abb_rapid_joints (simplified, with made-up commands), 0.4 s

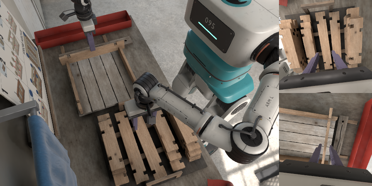R joints 114 61 -122 95 -80 78 38, 472 -374 931, 1 0 -100, -14 -99 0, 34. L joints 88 28 -91 98 88 -88 -29, 456 95 910, 1 0 -100, 99 -16 1, 57. Torso joints 364. Base. Camera 658 411 1709, -27 -47 -84, -87 49 1
T_ROB_R: MoveAbsJ [113.7,61.3,-121.7,95.3,-79.8,78.1,38.1], v10, fine, tool0;
T_ROB_R: g_MoveTo 34.5;
T_ROB_L: MoveAbsJ [88.3,28.1,-91.5,98.2,87.6,-87.9,-29.0], v10, fine, tool0;
T_ROB_L: g_MoveTo 56.5;
Set_torso [364.3];
Set_base [0.0,0.0,0.0];

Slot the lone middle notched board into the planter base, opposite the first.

T_ROB_L: MoveAbsJ [85.5,27.8,-92.7,97.1,85.5,-85.8,-29.5], v80, fine, tool0;
Set_base [-0.2,0.0,0.0];
